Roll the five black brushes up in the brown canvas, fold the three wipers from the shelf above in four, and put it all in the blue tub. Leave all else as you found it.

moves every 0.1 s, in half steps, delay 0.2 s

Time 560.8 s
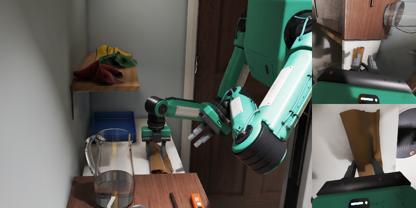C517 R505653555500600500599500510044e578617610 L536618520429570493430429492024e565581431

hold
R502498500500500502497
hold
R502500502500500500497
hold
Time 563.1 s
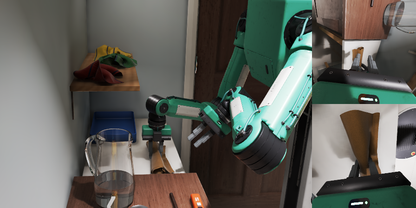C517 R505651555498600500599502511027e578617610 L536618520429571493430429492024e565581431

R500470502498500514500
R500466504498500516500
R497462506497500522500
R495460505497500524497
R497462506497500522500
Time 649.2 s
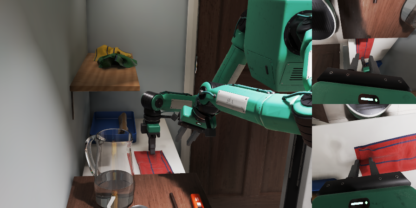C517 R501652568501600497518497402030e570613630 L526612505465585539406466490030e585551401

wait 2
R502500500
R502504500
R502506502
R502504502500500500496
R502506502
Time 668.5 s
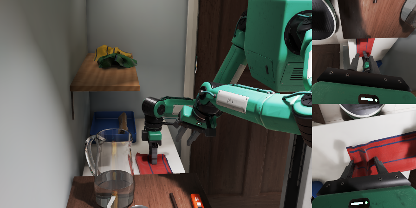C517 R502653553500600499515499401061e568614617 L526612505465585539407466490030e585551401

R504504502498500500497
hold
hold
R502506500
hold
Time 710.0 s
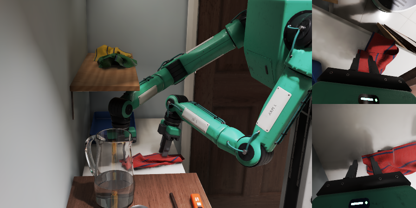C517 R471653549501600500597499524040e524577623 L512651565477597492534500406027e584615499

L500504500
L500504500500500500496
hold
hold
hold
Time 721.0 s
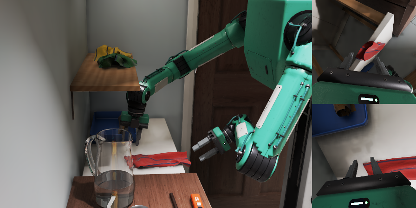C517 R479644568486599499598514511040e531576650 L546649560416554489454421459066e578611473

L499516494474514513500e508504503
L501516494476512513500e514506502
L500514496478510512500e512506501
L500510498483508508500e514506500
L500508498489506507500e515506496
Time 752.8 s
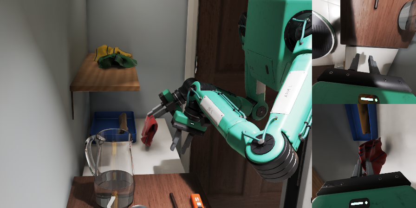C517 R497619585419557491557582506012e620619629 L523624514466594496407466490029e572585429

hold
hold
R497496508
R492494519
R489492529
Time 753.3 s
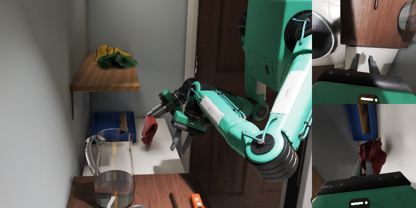C517 R497619585419557492557582506012e620619628 L523624514466594496407466490029e572586429

R484488536
R476486548500500502500
R473484555
R473482559500500502500
R473484557e477490542
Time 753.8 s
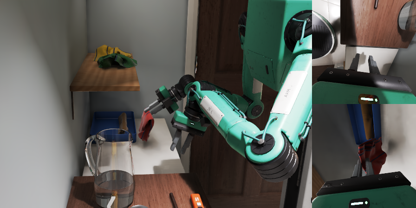C517 R493617594418557491557582506012e616619636 L523624514466594496407466490029e572586429

R473486557e479488540
R473488559e479486544
R475490561e482484546
R477494562500500502500e487484545
R479496560e489482545
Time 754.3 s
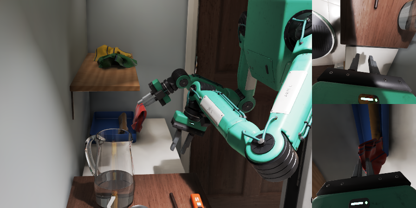C517 R485614610418556491556583506012e610615648 L523624514466594496407466490029e572585429

R481498560e489480543
R481500562e489478543
R481504560500500498500e489480541
R481510558e488480537
R481514556500500498500e488480533
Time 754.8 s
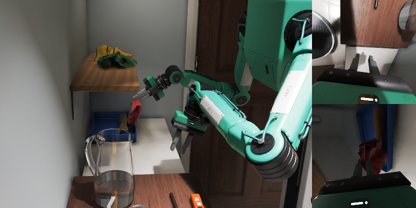C517 R478613627417556491555583506012e607610661 L523624514466594496407466490029e572585429

R484516548502500496500
R487514539
R491512527500500498500
R496510520
R499504510
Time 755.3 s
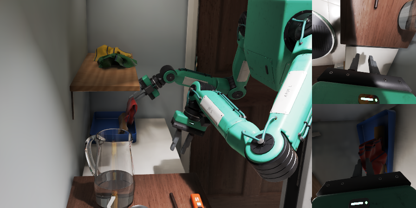C517 R473618641419558491558581507012e605605670 L522624514466594496407466490029e572586429

hold
hold
hold
hold
hold
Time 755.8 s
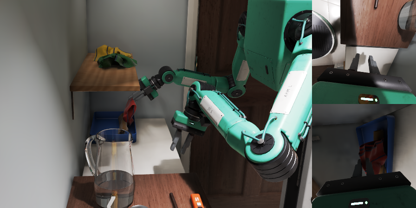C517 R472619644419559491558581506012e605603671 L523624514466594496407466490029e572586429

R502498496
hold
hold
hold
R496500500500500498500
R488502499500500496500
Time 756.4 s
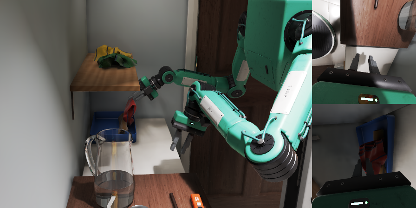C517 R472619643419559491558581506012e605604671 L523624514466594496407466490029e572586429

R480506498501500494500
R474510497501500494500
R466514496501502492500
R460518497501502490500e446504484
R458518495501500488500e442500483
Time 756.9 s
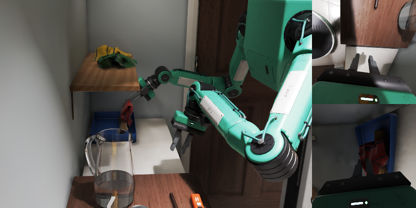C517 R467621643422562491561579507012e599603671 L522624514466594496407466490029e572586429

R460518495501500488500e444498483
R460520495501500488500
R460520495501500488500
R460522495501500488500
R462524496502500486500
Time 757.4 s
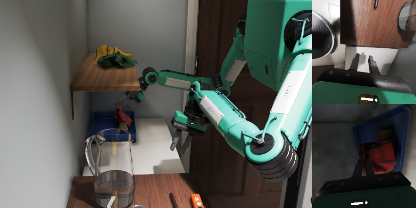C517 R456627642429570492570572507012e584603667 L522624514466594496407466490029e572586429

R464524496502500484500
R464526494502500484500
R466530496502500482500
R468530496502500482500
R474524497502500484500
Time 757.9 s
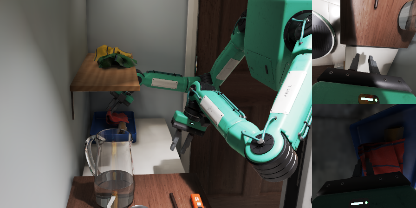C517 R445635641439579493579561508012e569601662 L522624514466594496407466490029e572586429

R478520495502500486500
R484514498501500488500
R490508499501500492500
R496504498
hold
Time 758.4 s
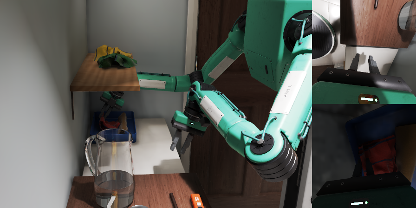C517 R437642640452587495587548509012e556597656 L522624514466594496407466490029e572586429

hold
hold
R502506500501500494500
R502516500501502488500
R502518500504502486500
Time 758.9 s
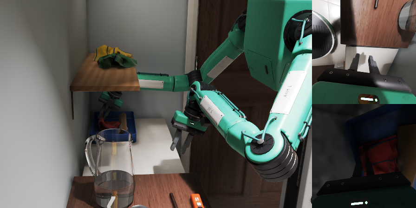C517 R436643640454588495588547509012e554596655 L523624514466594496407466490029e572586429

R502516500503500488500
R502508498501500492500
R502500498
hold
hold
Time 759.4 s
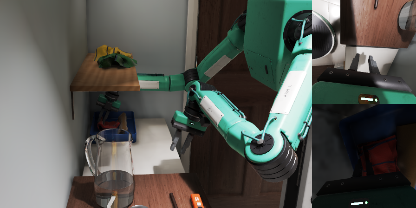C517 R436647640463593497592537509012e550594653 L522624514466594496407466490029e572586429

R502498500500500500510
hold
R502498500500500500496
hold
R502496498500500500496
hold
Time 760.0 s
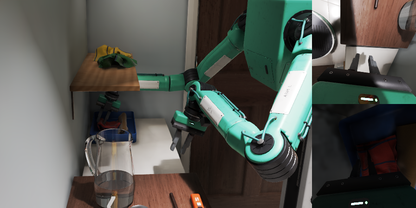C517 R436647640463593497592537509018e549594653 L523624514466594496407466490029e572586429

R502496498500500500497
hold
R502498500500500502516
hold
R504496500500500500509
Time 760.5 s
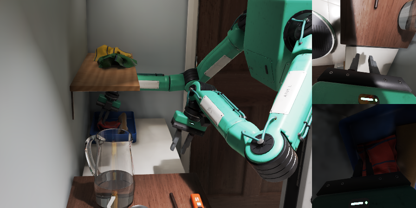C517 R436647640463593496592537509011e549594653 L523624514466594496407466490029e572586429

R506494499
R506492499500500502500
R506486501499498506500
R506482501499498508500
R508478501499500510500
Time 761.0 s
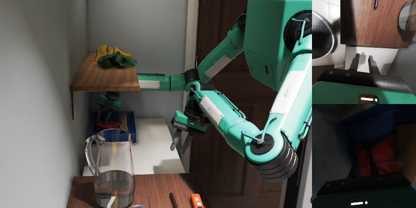C517 R437647640462593496592538509030e550594653 L522624514466594496407466490029e572586429

R510476499498500514500e523514507
R512468499498500516500
R514466498498500518500
R512470499498500516500
R508476499499500512500
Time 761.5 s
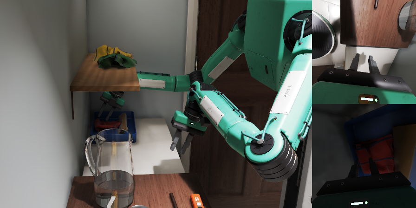C517 R439641640452588495587548509030e557597657 L523624514466594496407466490029e572586429

R504486498
hold
R502498498500500502500
hold
hold
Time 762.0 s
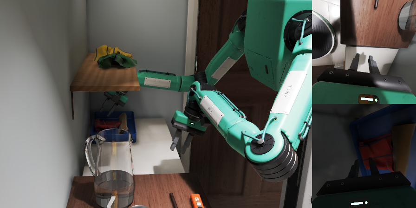C517 R441636640445583494583555509030e562599659 L523624514466594496407466490029e572586429

hold
hold
R500498500
R500500502
hold
hold
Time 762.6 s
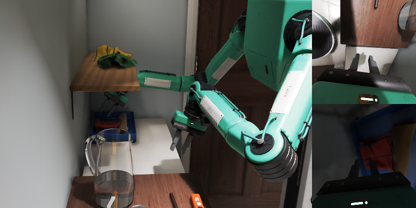C517 R440636640444583494582556508030e563599659 L522624514466594496407466490029e572586429

hold
R509492489502500502507 L500496498500502500506
R517488478502500504512 L500494498500504500510
R522484464499500506500 L500490498500506500500
R527480455499500510518 L500488498502510498505
R537476442499500512500 L498484498502512498500
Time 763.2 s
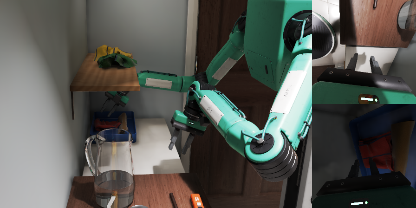C517 R442635638443582494582557509030e564600659 L522624514466594497406466492039e572585429

R544472433498498514500e539528480 L498482498502514498500
R546470431498498514500e541530477 L498482498502516498500
R548470435498500514500 L498482498502518498500
R553468440500500514500 L496480500502520500500
R559468445501500512500 L494478499502520500500
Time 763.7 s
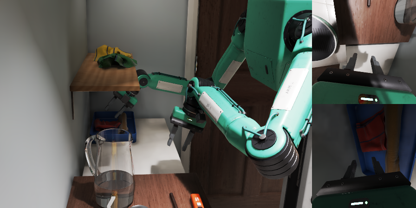C517 R452629622434575493575566508048e574606656 L521620514467595502406467502044e571582426

R564468451499500510500 L494476501502522498500
R568468456499500510500e550518484 L494476503502526498500
R569468460499500510500e552516484 L492476503502528500500
R571468464499500510500e552514488 L492476501502528502500
R572468470499500508500e549510494 L492476503502528500500
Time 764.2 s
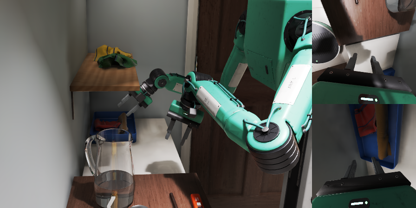C517 R468620607426567493567574508048e587612652 L519614514470595511408468522044e570576422

R571468478499498506500e549506498 L491474505502528500500
R570468486 L491474507502530502500
R571470492500500502500 L491474509504530502500
R563472499 L493476507504526500500
R552478504 L493480507504522502500
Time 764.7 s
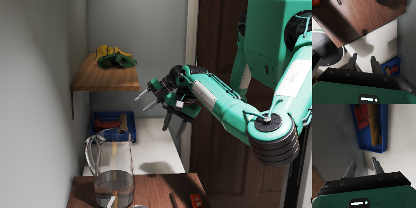C517 R488611600422562492562578507048e602614651 L516608515473594521418466546044e568570419

R538484504 L495486505502516502500
R526488503 L498490504502512500500
R514492502 L500492502
hold
hold
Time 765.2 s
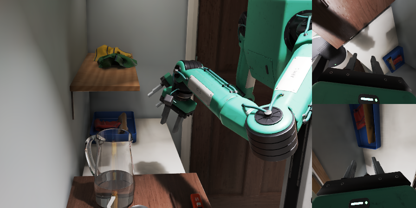C517 R500606601422562492561579507048e611613654 L515603517477593528428464560044e567566418

hold
R502496500 L502496500
R502488500e501492494 L502490500e498488500
R502478500e503480494 L502478500e498476500
R502468500e502468498 L502468500e500466500
R504460500e498460500 L502460500e500460500
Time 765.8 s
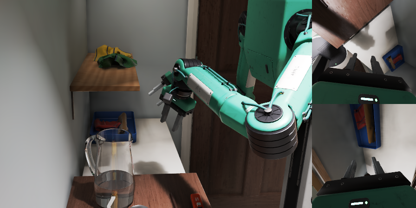C517 R501604601422562492561579507048e611612653 L514601517477593528428464560044e566565418

R502452500e494458501 L502450500e498456500
R502448500e490460501 L502446500e496456500
R502452500e494462499 L502452500e498458500
R502456502e498460500 L502458500e500460500
R502458502e498460500 L502460500e500460500
